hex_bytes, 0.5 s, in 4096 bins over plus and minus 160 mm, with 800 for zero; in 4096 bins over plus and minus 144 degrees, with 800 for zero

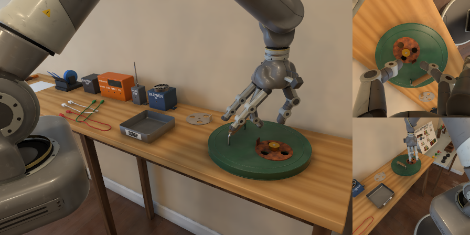R 244 361 681, -1 100 0, -98 -1 -20, 43, tips 0 -34 176, 30 125 157, 0 32 178, -30 125 157. Camera 1379, -3 44 90, 100 8 0

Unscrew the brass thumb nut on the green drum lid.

7BD7E28387FF7FF834B6A800800800800800800800800800800800800
